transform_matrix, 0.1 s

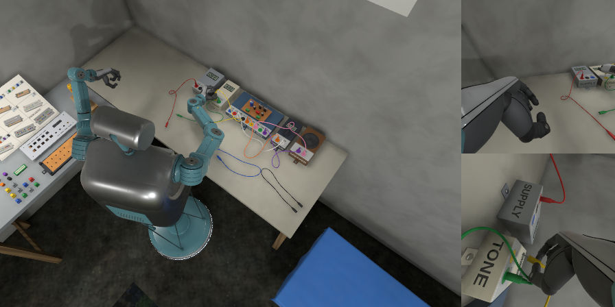R 693 -153 100, 50 -72 -48, 85 50 15, 0, tips 18 36 106, 19 56 108, 7 45 62. L 520 351 262, -1 -50 -87, -100 2 0, 9, tips 17 -30 106, 18 -65 108, 6 -43 74. Base. Camera -353 -542 1527, 42 13 -90, 24 -97 -3
right matrix: -0.135 0.853 0.503 0.693 0.488 0.499 -0.716 -0.153 -0.862 0.149 -0.484 0.100; gripper: 0.000; thumb: 0.018 0.036 0.106; index: 0.019 0.056 0.108; middle: 0.007 0.045 0.062
left matrix: -0.016 -1.000 -0.007 0.520 -0.866 0.017 -0.500 0.351 0.501 -0.002 -0.866 0.262; gripper: 0.009; thumb: 0.017 -0.030 0.106; index: 0.018 -0.065 0.108; middle: 0.006 -0.043 0.074
base: 0.000 0.000 0.000

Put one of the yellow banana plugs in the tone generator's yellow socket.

right matrix: -0.131 0.853 0.505 0.695 0.495 0.498 -0.712 -0.158 -0.859 0.156 -0.487 0.095; thumb: 0.020 0.052 0.097; index: 0.022 0.041 0.098
left matrix: -0.016 -1.000 -0.007 0.520 -0.866 0.017 -0.500 0.351 0.500 -0.002 -0.866 0.262; thumb: 0.017 -0.029 0.106; index: 0.017 -0.065 0.108
